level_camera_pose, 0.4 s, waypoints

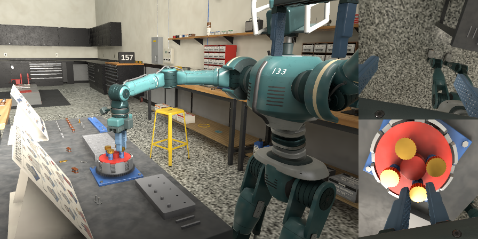R -218 359 1031, 0 100 0, 31 0 95, 23. L 206 -6 478, 0 100 0, -46 0 89, 110. Base. Camera 1355, 0 23 97, 100 -1 0
R445590508500600500531500595023 L552499369500600500454500589110 B500500500

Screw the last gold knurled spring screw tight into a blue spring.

R446590508500600500596500526000 L551499369500600500454500589110
